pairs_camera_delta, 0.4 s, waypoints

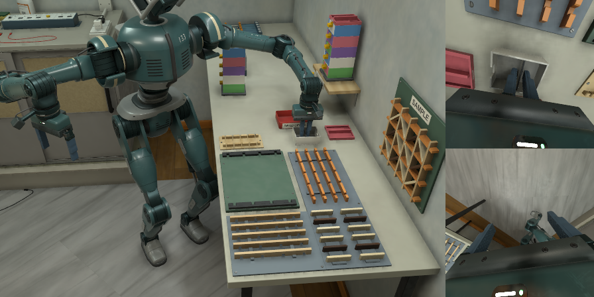R -474 4 1219, 2 81 59, -86 -28 42, 110. L 323 -61 1657, 0 81 59, -100 3 -4, 14. Base. Camera 960, -1 -81 -59

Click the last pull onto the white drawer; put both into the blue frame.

L: position x=-9 y=-49 z=-17 rotation rx=+0.5 ry=+0.4 rz=-0.1 | base forward=+0 left=+0 turn_left=+0.0
